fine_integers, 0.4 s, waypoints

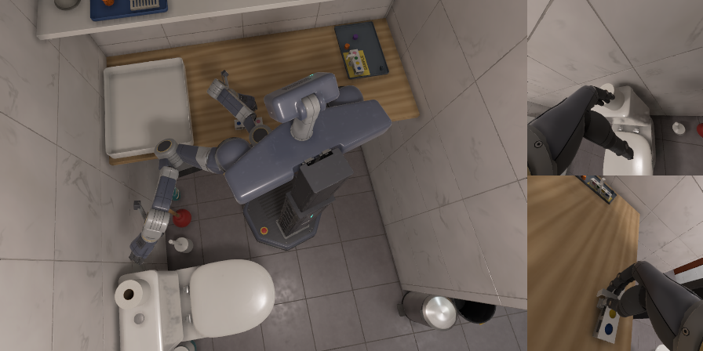R 407 24 904, 1 -1 -100, -41 -91 0, 7, tips 14 34 125, 24 55 126, 6 57 125, -10 43 56, -22 42 51. L 7 642 1013, 0 0 -100, 22 -97 0, 96, tips 15 12 123, 21 -106 124, 4 -106 125, -13 -107 122, -28 -104 102. Base. Camera -267 290 2205, 25 -13 -96, -46 -89 0
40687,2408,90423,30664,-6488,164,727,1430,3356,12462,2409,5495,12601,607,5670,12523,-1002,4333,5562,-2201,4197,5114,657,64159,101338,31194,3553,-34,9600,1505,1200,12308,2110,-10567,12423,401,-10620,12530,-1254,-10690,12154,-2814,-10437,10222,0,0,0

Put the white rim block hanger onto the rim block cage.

40673,2423,90418,30682,-6411,171,920,1458,3182,12469,2390,5671,12594,621,5831,12519,-1012,4359,5536,-2128,4112,5083,660,64158,101336,31202,3553,-37,9600,1504,1200,12308,2110,-10567,12423,401,-10620,12530,-1254,-10690,12154,-2814,-10437,10222,0,-53,-1
